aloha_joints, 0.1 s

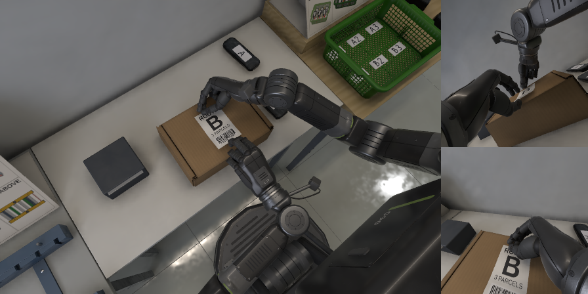R joints 25 13 -31 104 24 -61 54, 509 7 105, 8 66 -75, 100 -7 4, 0, tips 15 40 124, 23 50 125, 6 48 124, -10 41 60, -22 40 55. L joints 18 22 -80 119 112 83 -100, 366 6 108, 80 -2 -60, -60 2 -80, 15, tips 16 -33 123, 24 -63 126, 7 -63 125, -10 -40 66, -22 -39 60. Torso joints 308. Base. Camera 212 226 812, 24 -25 -94, -61 -79 5
[0.320, 0.376, -1.403, 2.073, 1.949, 1.445, -1.745, 0.16, 0.016, -0.033, 0.123, 0.024, -0.063, 0.126, 0.007, -0.063, 0.125, -0.010, -0.040, 0.066, -0.022, -0.039, 0.060, 0.436, 0.224, -0.539, 1.810, 0.420, -1.069, 0.950, 0.00, 0.015, 0.040, 0.124, 0.023, 0.050, 0.125, 0.006, 0.048, 0.124, -0.010, 0.041, 0.060, -0.022, 0.040, 0.055, 0.308, 0.000, 0.000, 0.000]

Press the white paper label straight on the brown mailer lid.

[0.281, 0.403, -1.451, 2.054, 1.896, 1.458, -1.683, 0.24, 0.015, -0.025, 0.125, 0.024, -0.063, 0.126, 0.007, -0.063, 0.125, -0.010, -0.041, 0.065, -0.021, -0.039, 0.060, 0.435, 0.224, -0.540, 1.805, 0.420, -1.066, 0.948, 0.00, 0.015, 0.044, 0.123, 0.023, 0.048, 0.124, 0.006, 0.048, 0.125, -0.010, 0.041, 0.060, -0.021, 0.040, 0.054, 0.308, 0.000, 0.000, 0.000]
